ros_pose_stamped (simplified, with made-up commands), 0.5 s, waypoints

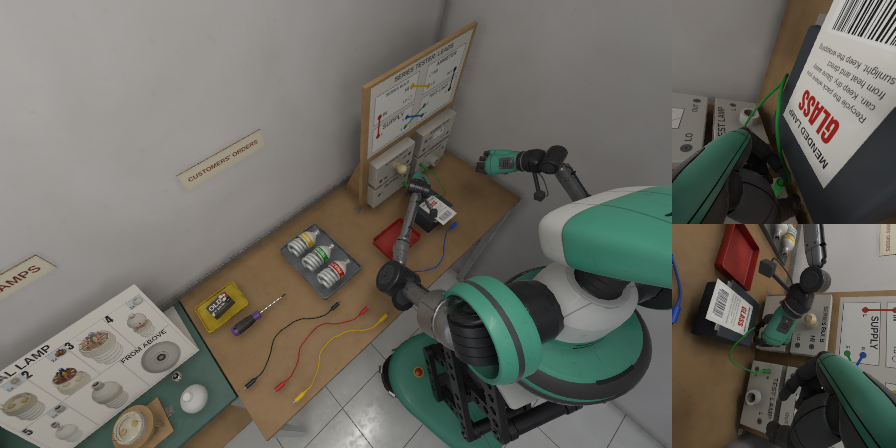R 509 -190 228, 65 -26 -71, 31 95 -6, 14, tips 15 26 125, 15 67 125, 6 43 74, -10 40 66, -21 39 59. L 629 0 51, 49 22 -84, -34 94 4, 9, tips 16 -30 124, 15 -63 125, 6 -44 74, -10 -41 66, -21 -40 59. Base. Camera -44 505 1053, 53 -15 -84, -34 -94 -4
right_pose: {position: {x: 0.5092, y: -0.1904, z: 0.2279}, orientation: {x: 0.136, y: 0.916, z: -0.088, w: 0.368}}
right_gripper: {position: 0.0140}
right_thumb: {thumb_x: 0.0151, thumb_y: 0.0261, thumb_z: 0.1246}
right_index: {index_x: 0.0154, index_y: 0.0674, index_z: 0.1252}
right_middle: {middle_x: 0.0063, middle_y: 0.0430, middle_z: 0.0740}
right_ring: {ring_x: -0.0097, ring_y: 0.0403, ring_z: 0.0662}
right_little: {little_x: -0.0213, little_y: 0.0392, little_z: 0.0594}
left_pose: {position: {x: 0.6287, y: 0.0001, z: 0.0513}, orientation: {x: -0.163, y: 0.946, z: 0.067, w: 0.273}}
left_gripper: {position: 0.0089}
left_thumb: {thumb_x: 0.0156, thumb_y: -0.0296, thumb_z: 0.1243}
left_index: {index_x: 0.0154, index_y: -0.0632, index_z: 0.1251}
left_middle: {middle_x: 0.0060, middle_y: -0.0438, middle_z: 0.0743}
left_ring: {ring_x: -0.0099, ring_y: -0.0406, ring_z: 0.0663}
left_little: {little_x: -0.0211, little_y: -0.0395, little_z: 0.0594}
base: {forward: 0.0000, left: 0.0000, turn_left: 0.000}

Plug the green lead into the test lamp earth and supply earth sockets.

right_pose: {position: {x: 0.5110, y: -0.1899, z: 0.2273}, orientation: {x: 0.135, y: 0.916, z: -0.089, w: 0.367}}
right_thumb: {thumb_x: 0.0153, thumb_y: 0.0262, thumb_z: 0.1246}
right_index: {index_x: 0.0152, index_y: 0.0674, index_z: 0.1251}
right_middle: {middle_x: 0.0066, middle_y: 0.0434, middle_z: 0.0734}
right_ring: {ring_x: -0.0098, ring_y: 0.0404, ring_z: 0.0657}
right_little: {little_x: -0.0207, little_y: 0.0389, little_z: 0.0595}
left_pose: {position: {x: 0.6227, y: -0.0001, z: 0.0623}, orientation: {x: -0.167, y: 0.943, z: 0.069, w: 0.278}}
left_gripper: {position: 0.0176}
left_thumb: {thumb_x: 0.0146, thumb_y: -0.0266, thumb_z: 0.1243}
left_index: {index_x: 0.0120, index_y: -0.0745, index_z: 0.1264}
left_middle: {middle_x: 0.0057, middle_y: -0.0429, middle_z: 0.0736}
left_ring: {ring_x: -0.0099, ring_y: -0.0407, ring_z: 0.0659}
left_little: {little_x: -0.0208, little_y: -0.0395, little_z: 0.0594}
base: {forward: 0.0002, left: 0.0001, turn_left: 0.001}
